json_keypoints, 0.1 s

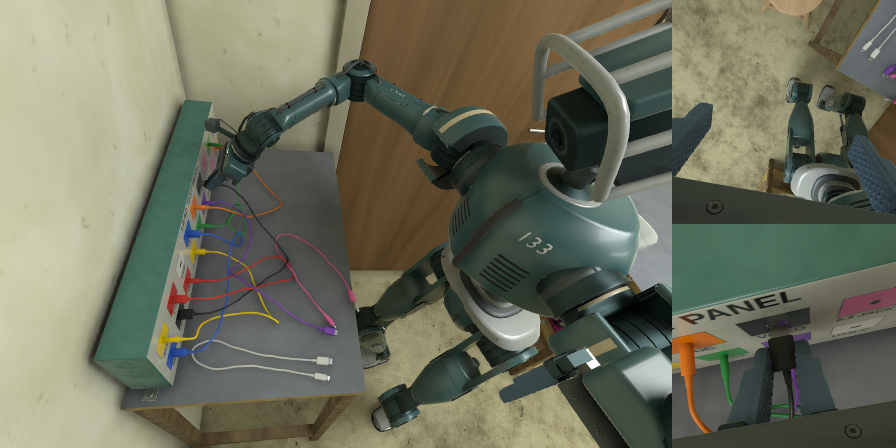R 558 -425 132, 59 -15 -79, -26 -97 0, 19. L 339 279 445, 0 0 -100, 0 -100 0, 110. Base. Camera 560 215 740, -33 -56 -76, -93 34 15
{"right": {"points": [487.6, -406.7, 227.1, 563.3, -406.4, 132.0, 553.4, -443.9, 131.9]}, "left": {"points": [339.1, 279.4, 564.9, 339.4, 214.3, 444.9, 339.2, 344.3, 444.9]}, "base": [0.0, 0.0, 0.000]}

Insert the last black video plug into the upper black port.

{"right": {"points": [498.2, -408.8, 227.7, 571.6, -417.6, 132.6, 566.5, -436.9, 132.6]}, "left": {"points": [339.5, 279.5, 564.7, 339.7, 214.4, 444.8, 339.6, 344.4, 444.7]}, "base": [0.1, 0.0, 0.000]}
